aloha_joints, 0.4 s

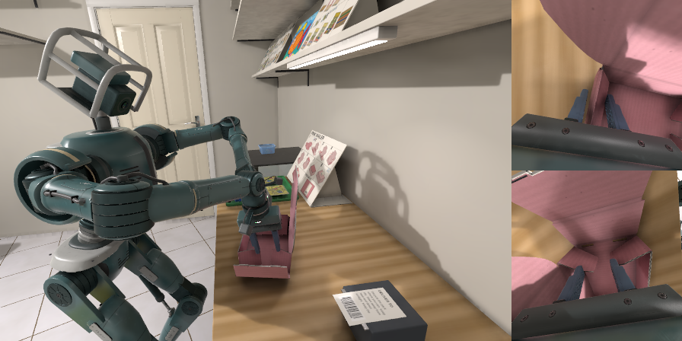R joints 96 30 -103 93 -90 68 -29, 519 -89 74, 17 15 -98, -99 -1 -17, 48. L joints 101 26 -117 102 -115 62 -92, 531 96 42, 46 2 -89, 4 -100 0, 32. Torso joints 327. Base. Camera 591 -708 500, -14 94 -30, 99 14 -5
[1.756, 0.452, -2.047, 1.772, -2.003, 1.076, -1.605, 0.29, 1.679, 0.529, -1.800, 1.617, -1.565, 1.184, -0.503, 0.43, 0.327, 0.000, 0.000, 0.000]

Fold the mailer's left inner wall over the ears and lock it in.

[1.732, 0.464, -2.091, 1.822, -2.234, 1.073, -1.454, 0.19, 1.660, 0.520, -1.817, 1.603, -1.563, 1.191, -0.516, 0.45, 0.326, 0.000, 0.000, 0.000]
